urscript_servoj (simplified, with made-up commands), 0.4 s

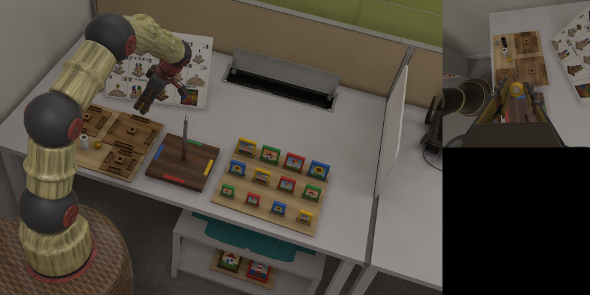R joints -9 17 44 72 32 54 -113, 615 213 279, -10 41 -91, 98 21 -1, 34. Torso joints 315. Base. Camera -362 -629 1454, 60 32 -73, 56 -82 9
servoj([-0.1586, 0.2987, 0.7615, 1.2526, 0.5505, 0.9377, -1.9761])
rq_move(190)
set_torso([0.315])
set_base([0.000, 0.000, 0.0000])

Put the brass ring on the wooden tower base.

servoj([-0.0170, 0.3847, 0.6854, 1.1467, 0.4629, 1.0993, -2.0685])
rq_move(208)
